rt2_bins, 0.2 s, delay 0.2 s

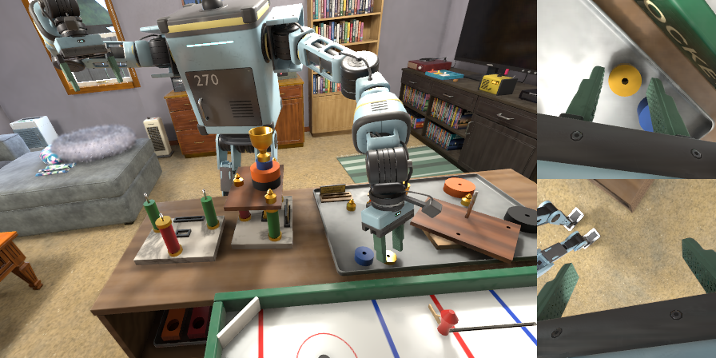R 361 -266 1200, 13 22 -97, 88 -47 1, 110. L 564 553 833, 14 15 -98, 70 -71 -1, 46. Base. Camera 1020 423 1301, -82 -25 -52, -23 97 -10

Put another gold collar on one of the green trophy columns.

0 128 128 128 128 128 128 0 129 128 126 128 128 128 149 128 128 128
